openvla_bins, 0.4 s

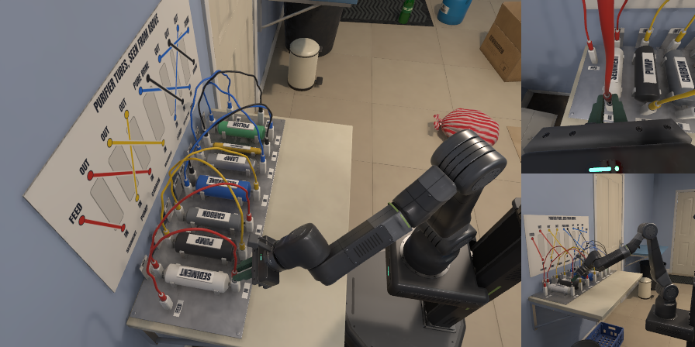R -56 253 911, -70 44 56, 0 -79 61, 14. Base. Camera 999, 0 -61 -79

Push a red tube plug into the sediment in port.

127 129 129 128 128 128 1 128 128 128
